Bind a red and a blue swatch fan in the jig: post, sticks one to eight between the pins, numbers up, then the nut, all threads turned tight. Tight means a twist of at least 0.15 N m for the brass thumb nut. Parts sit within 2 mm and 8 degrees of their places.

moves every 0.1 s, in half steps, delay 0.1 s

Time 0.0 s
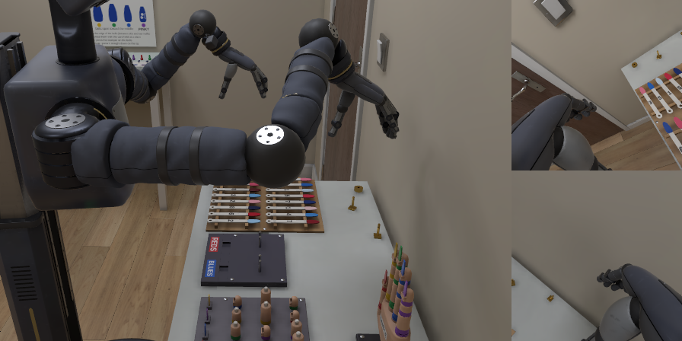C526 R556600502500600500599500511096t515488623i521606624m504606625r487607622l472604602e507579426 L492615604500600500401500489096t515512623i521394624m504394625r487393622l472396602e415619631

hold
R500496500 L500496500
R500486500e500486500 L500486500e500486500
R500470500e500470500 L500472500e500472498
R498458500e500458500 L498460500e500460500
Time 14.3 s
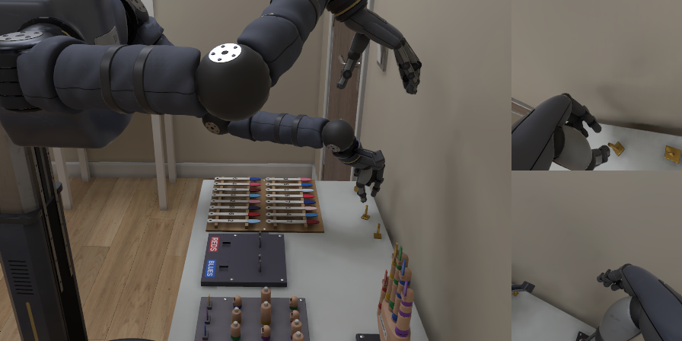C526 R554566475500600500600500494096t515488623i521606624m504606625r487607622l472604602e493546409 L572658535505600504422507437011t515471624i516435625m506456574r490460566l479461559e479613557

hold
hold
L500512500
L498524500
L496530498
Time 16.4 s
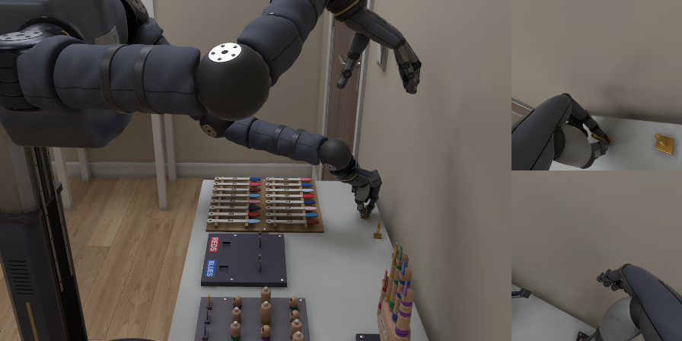C526 R554566475500600500600500494096t515488623i521606624m504606625r487607622l472604602e493546409 L572669535505600504422507438000t515463624i516445625m506456573r490460565l479460559e478614555

L500498500t501491497m500500497r500500497
L500490500t501492498m500500497r500500497l501499498
L498480500500502500500t501491497i502510496m500500497l500499498
L492462497498516500500t501491497m500500497r500500497l500500498
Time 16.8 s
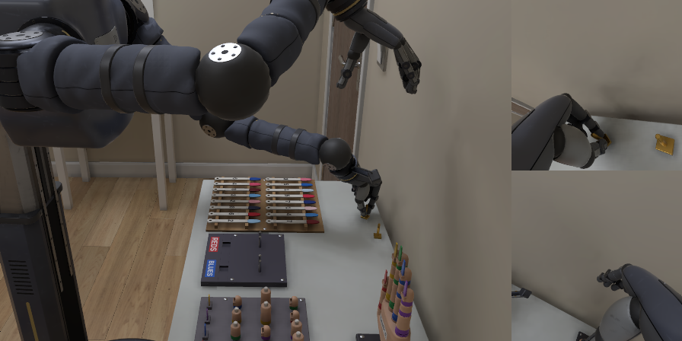C526 R554566475500600500600500494096t515488623i521606624m504606625r487607622l472604602e493546409 L572668535506600504422507438000t515462624i516445625m506456569r490460561l479460556e478614555

L479446494498532500500t501492498i501508497m500500497r500499497l500500498
L460446486496546500500e467516570
L444458480494556501500m500500497r500499498l500499498e458514579
L433472475494560501500i501506498r500499498e454512575
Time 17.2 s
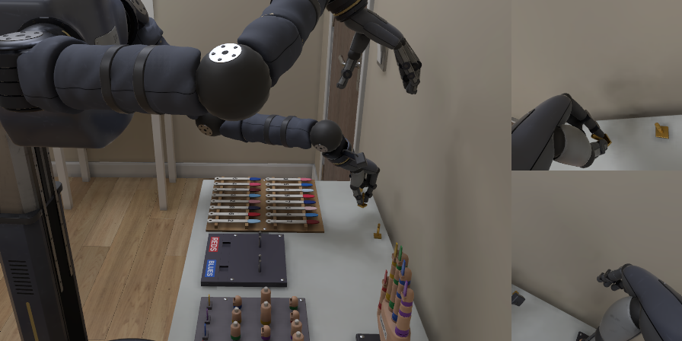C526 R554566475500600500600500494096t515488623i521606624m504606625r487607622l472604602e493546409 L567658533506600501410506456000t515462624i516446625m506456566r490459558l479460553e473617565

L429482472494560501500t501494498i501505498m500499498l500499499e455506571
L426492470494560503500t501495498i501504498m500499500r499498500
L427496472496562504500t501496499i501503499m500500501r499499501l500500501
L427498472496562504500i500504499m500501502r500500502
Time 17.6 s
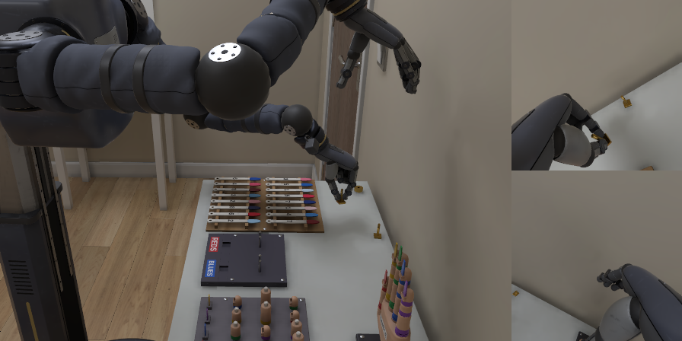C526 R554566475500600500600500494096t515488623i521606624m504606625r487607622l472604602e493546409 L552653527505600495400505500000t515462624i516445625m506455564r490458556l478459551e464618581

L427500472494560505500t501492498i501508498
L427502472494560505500t501491497i501510497m500500499r500499500
L426502470495560507500t501492497i501508497r500499499l501500499
L428502470497560506500t501494498i501506498
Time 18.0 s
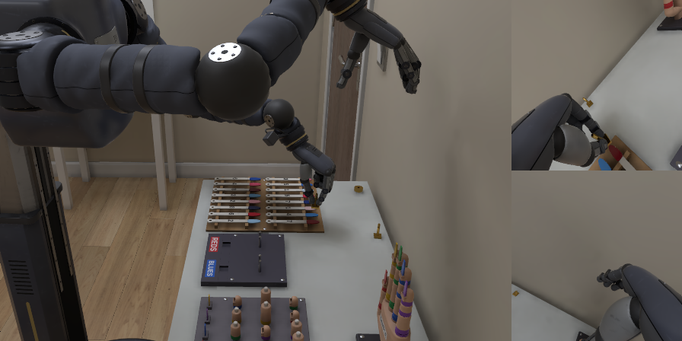C526 R554566475500600500600500494096t515488623i521606624m504606625r487607622l472604602e493546409 L535653521499600492411503545000t515462624i516445625m506456565r490458558l478459553e459615593

L430500469497560506500t501496499i501504499m500500501l501500500
L428500470497560506500t501497499i501503499m500500502r500501502l500501502
L428500470499560506500i500503499m500500503r500501503l500501503
L428502470499560506500t501498499i500502499m500501504r500501503l500501503
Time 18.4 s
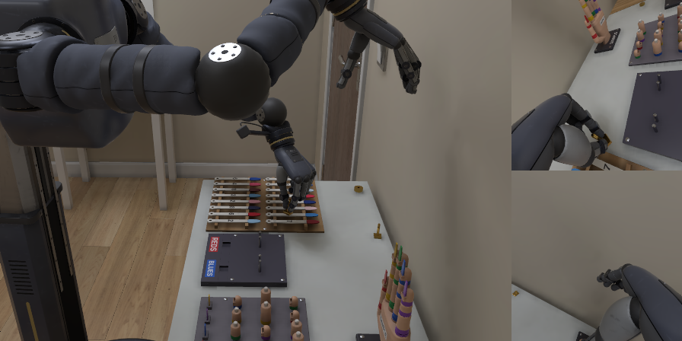C526 R554566475500600500600500494096t515488623i521606624m504606625r487607622l472604602e493546409 L519653514491599492439501580000t515462624i517445626m506456565r490458558l479459552e459610599

L428502470499560506500r500501503
L428504470501560508500m500500503l501500502
L430504467501560506500t501494498i501506498m500500501l501500501
L428510468501558506500t501491497i502509497m500499498r500499498l500499499
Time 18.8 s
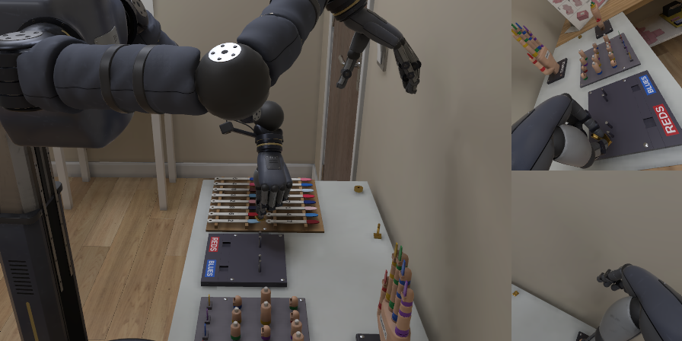C526 R554566475500600500600500494096t515488623i521606624m504606625r487607622l472604602e493546409 L502653508485599498481499598000t516463624i516445625m506457569r490459562l479460556e463608598

L430514469503556506500t501489497i502510496m500500497r500500497l500500498
L443524476502548504500i502511496m500500497l500500498
L460534482502536504500m500500497r499500497l500499498
L479536490502518502500i501509497m500500497l500499498
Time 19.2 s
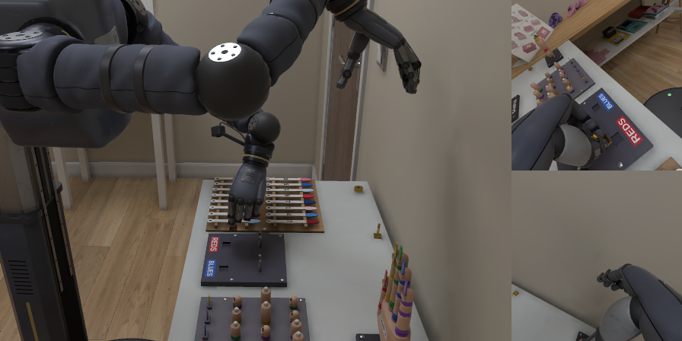C526 R554566475500600500600500494096t515488623i521606624m504606625r487607622l472604602e493546409 L488657501483598506523498597000t516461624i517446625m506456567r490459559l479460554e468610591

L494530497500506500500t501494498i500507498r500499498l500499498
L500518500t501497499i500503499m500500499r500499499
L500506500m500500501r500500501l501500501
Lm500500503r500500502l501501502
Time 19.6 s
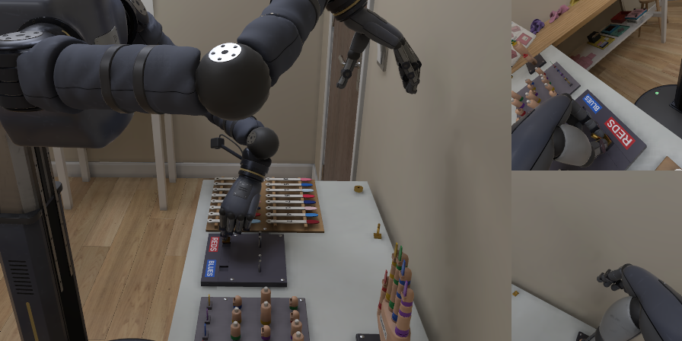C526 R554566475500600500600500494096t515488623i521606624m504606625r487607622l472604602e493546409 L485663500482598509532497595000t516462624i516445626m506456564r490458557l478459552e468612588

Lt500497499i500503499r500500503l501501503
L500500500500498500500t500498499m500500503r500500503
L502504500504496502500m500500503r500501502l500501502
L502510498506494503500t500497499
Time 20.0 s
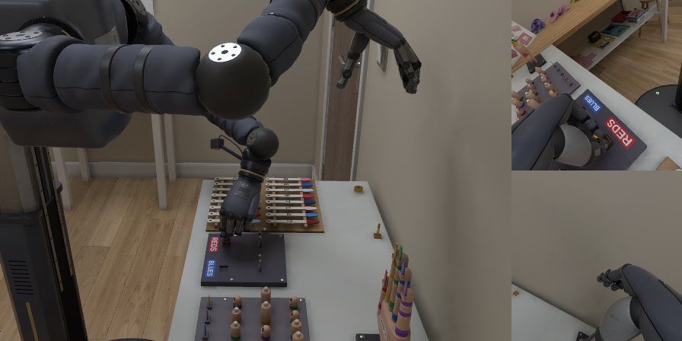C526 R554566475500600500600500494096t515488623i521606624m504606625r487607622l472604602e493546409 L485663500482598508531497595000t516462624i516445625m506456567r490458560l479460555e468612588

L500510498504496504500t501496499i501504499m500500501
L500508500502498502500
L502504498m500500499l500499499
L504502496t500496499
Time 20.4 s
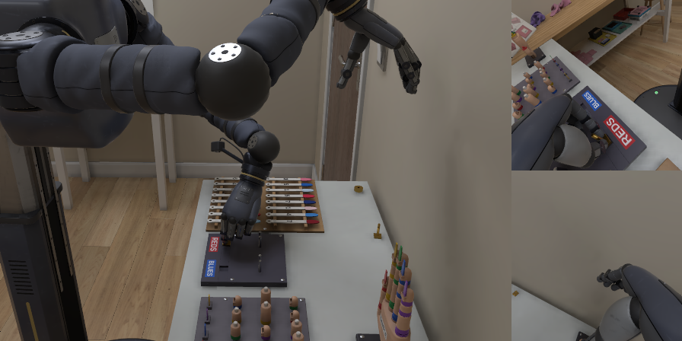C526 R554566475500600500600500494096t515488623i521606624m504606625r487607622l472604602e493546409 L485665500480597511528495596000t516462624i517445626m506456569r490459561l478460556e468613586

L502500498495500494500
L498502500491500491500
L496504504487500487500
L495504507484500486500
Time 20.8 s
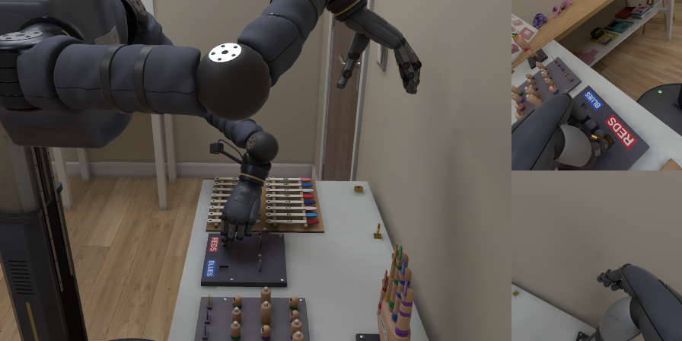C526 R554566475500600500600500494096t515488623i521606624m504606625r487607622l472604602e493546409 L485666499483598508528497596000t516462624i517445626m507456568r490459561l478459555e467613587

L493504507484500486500
L495506507486500485500t500497499i500503499
L496504504491500491500l501501501
Lm500500501
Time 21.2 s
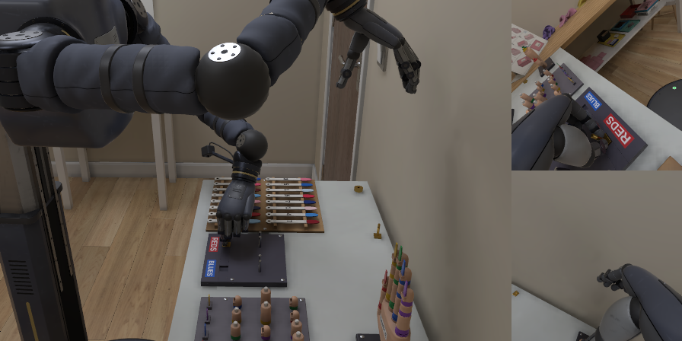C526 R554566475500600500600500494096t515488623i521606624m504606625r487607622l472604602e493546409 L485667501494600497528505596000t516462624i517445626m507456568r490459561l478459555e461613594

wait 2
Lt500498500i500502500
Lt499500500i500501500m500500499
Lt500502500i500499500
Lt500503500i500497500
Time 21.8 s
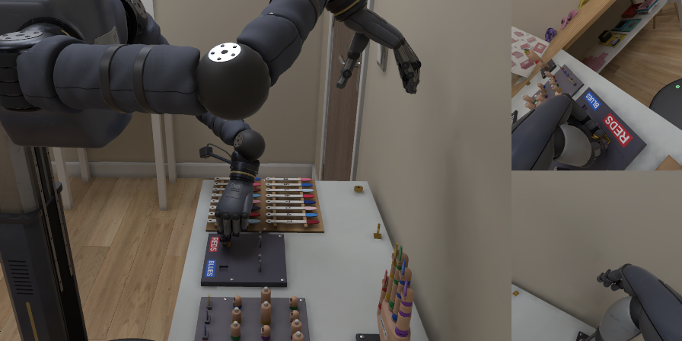C526 R554566475500600500600500494096t515488623i521606624m504606625r487607622l472604602e493546409 L484667501495600495528506596000t515463624i516445626m507456569r490459561l479460556e460613594

Lt500504500i499496500
Lt500506500i499492500m500500502r500500501l500500501
Lm500501503r500500502l500500502
Lm500501504
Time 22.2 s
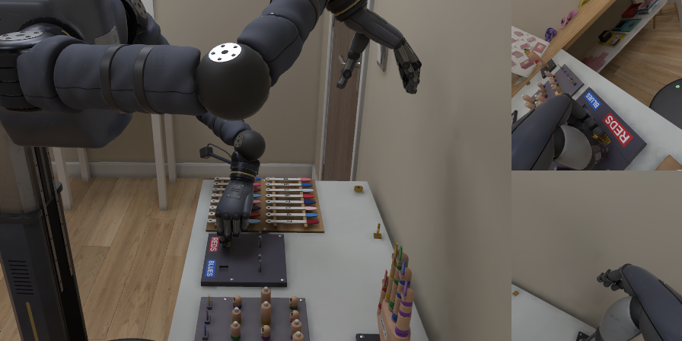C526 R554566475500600500600500494096t515488623i521606624m504606625r487607622l472604602e493546409 L485667501495600495528506596005t515468624i515439626m507456570r490460562l479460556e460613594

Lr500500502l500500502
Lt500501500m500500502r500500502l500500502
L500494500t500502500i500499499r500500502
L500482500m500499501r500500502
L508466501500492500500i500499500
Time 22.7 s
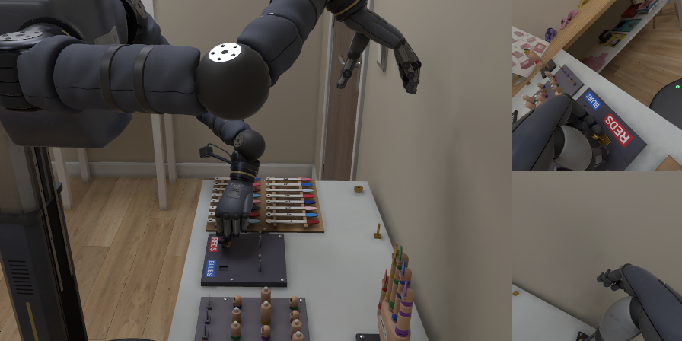C526 R554566475500600500600500494096t515488623i521606624m504606625r487607622l472604602e493546409 L485666501495600495528506596009t515470624i515436626m507457573r490460565l478461559e460613594

L521448504498478500500
L545452507496462500500
L576474512496448500500
L594490516496440498500
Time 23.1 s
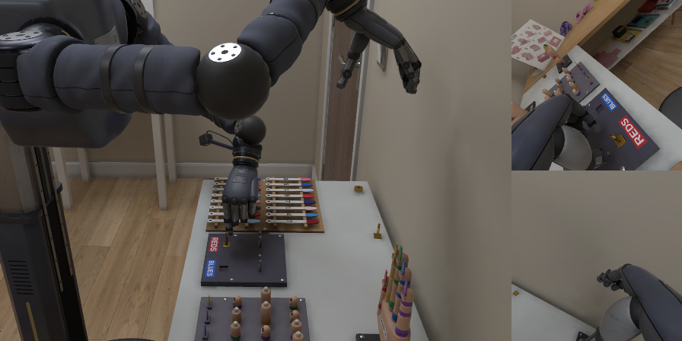C526 R554566475500600500600500494096t515488623i521606624m504606625r487607622l472604602e493546409 L490657501496600493512507599011t515472624i515435626m507456574r490460566l478460559e460611597

L602496517494438497500
L602498515494440497500
L600498515496440496500
L600498515498438496500
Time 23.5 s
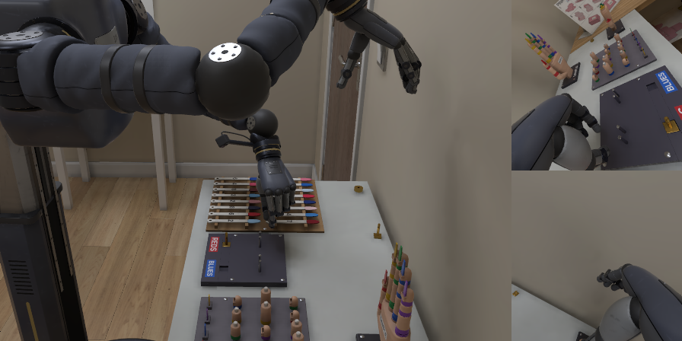C526 R554566475500600500600500494096t515488623i521606624m504606625r487607622l472604602e493546409 L512655505501599488467511594011t515472624i515435626m507456574r490460566l478460559e458612597

L600498515497438494500
L602498515497438494500
L602498513497438494500
L600498513499438494500
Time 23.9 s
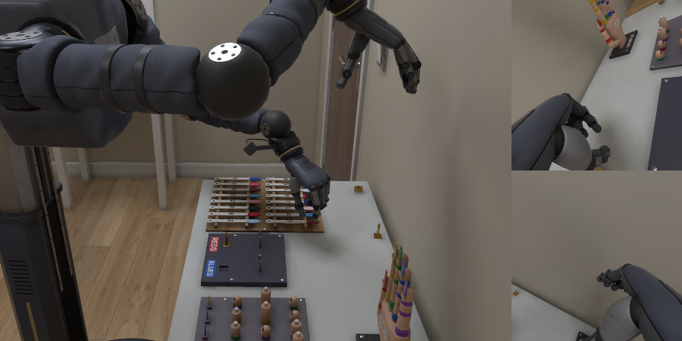C526 R554566475500600500600500494096t515488623i521606624m504606625r487607622l472604602e493546409 L535655508509599488429515568011t515472624i515435626m507456574r490460566l478460559e459617588

L600498513499438492500
L602496513499438492500
L602498511501438494500e543498413
L591498508503446494500e558478439
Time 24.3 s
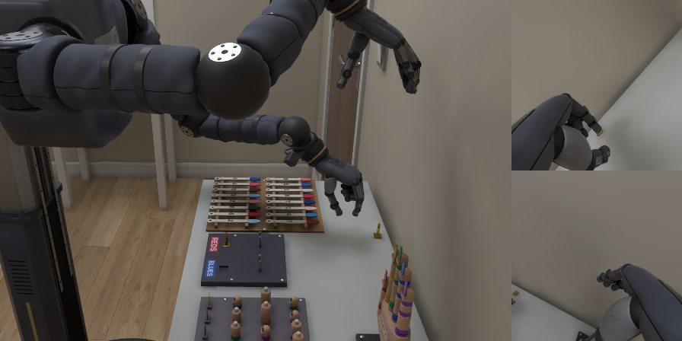C526 R554566475500600500600500494096t515488623i521606624m504606625r487607622l472604602e493546409 L558654512518598493406519528011t515472624i515435626m507456574r490460566l478460559e463622571

L577498508504460496500e558468462
L553506508502476496500e539476472
L523520504502490498500
L504524500
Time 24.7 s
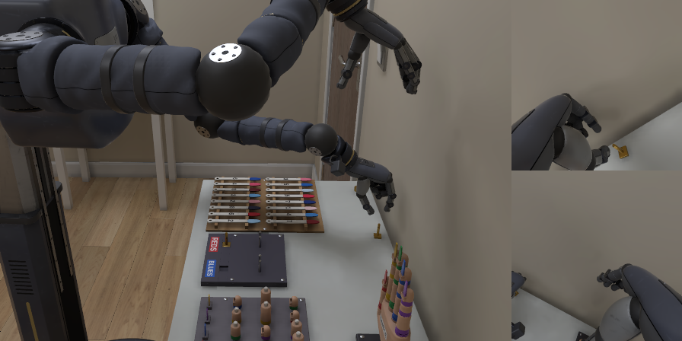C526 R554566475500600500600500494096t515488623i521606624m504606625r487607622l472604602e493546409 L575655514522598500402522498011t515472624i515435626m507456574r490460566l478460559e474617561

hold
L498504498
hold
hold
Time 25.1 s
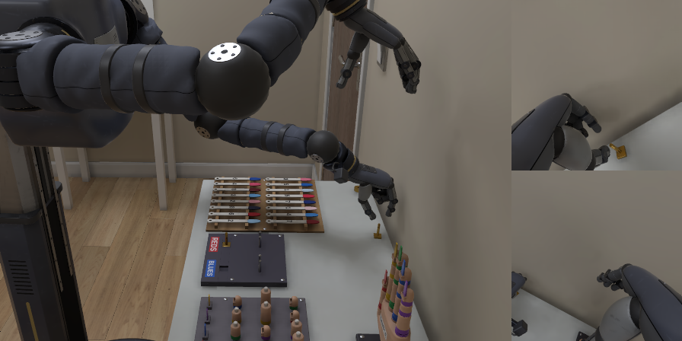C526 R554566475500600500600500494096t515488623i521606624m504606625r487607622l472604602e493546409 L575658514522598501403522498011t515472624i515435626m507456574r490460566l478460559e474617559

L498510500
L498522500
L498528498498500500500
L498528498
